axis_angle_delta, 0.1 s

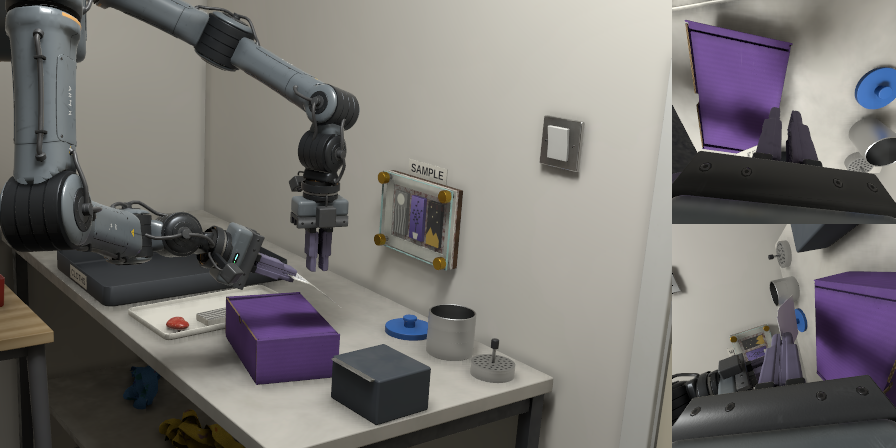R 412 -78 180, 91 15 -38, -38 -6 -92, 0. L 493 27 163, 0 0 -100, 100 8 0, 13. Base. Camera 68 -1558 654, 27 93 -25, 96 -26 5

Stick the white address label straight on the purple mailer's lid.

right position: -1.4 4.3 0.0; rotation: -0.05 0.42 -0.91 3.7; gripper: 0.0
left position: 0.0 0.0 0.0
base: 0.0 0.0 0.0
